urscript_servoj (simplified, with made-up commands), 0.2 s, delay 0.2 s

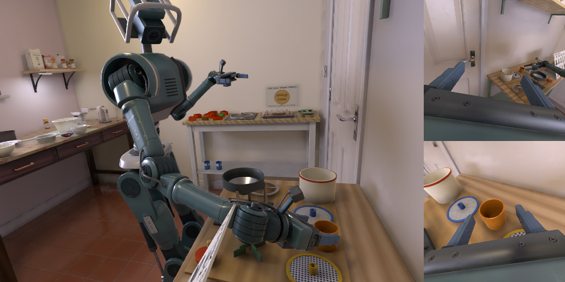R joints 23 27 20 53 -99 67 -85, 579 -423 74, 74 53 -41, 59 -81 0, 80. L joints -25 42 59 124 123 -66 129, 348 367 415, 72 -70 -7, -70 -71 -12, 110. Torso joints 474. Base. Camera 450 -964 454, -19 94 -27, 98 17 -9
right: servoj([0.4030, 0.4678, 0.3550, 0.9217, -1.7337, 1.1735, -1.4905])
right: rq_move(70)
left: servoj([-0.4302, 0.7382, 1.0299, 2.1719, 2.1529, -1.1596, 2.2571])
left: rq_move(0)
set_torso([0.474])
set_base([0.000, 0.000, 0.0000])

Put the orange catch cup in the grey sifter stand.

right: servoj([0.4886, 0.4317, 0.3215, 0.7500, -1.7300, 1.1217, -1.6031])
set_base([0.000, 0.000, -0.0001])
